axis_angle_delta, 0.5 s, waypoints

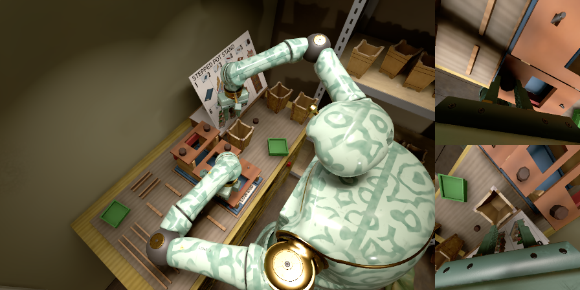R 514 -170 1023, 0 0 -100, 50 86 1, 43. L 356 78 899, 0 0 -100, 24 -97 0, 29. Base. Camera 148 371 1739, 37 -44 -82, -79 -61 -3

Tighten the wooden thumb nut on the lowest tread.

right position: -2.9 -5.3 -1.3; rotation: -0.01 0.01 1.00 34.1
left position: 0.0 -0.1 0.0; rotation: 0.00 0.00 -1.00 63.9; gripper: 2.0
base: 0.0 0.0 0.0
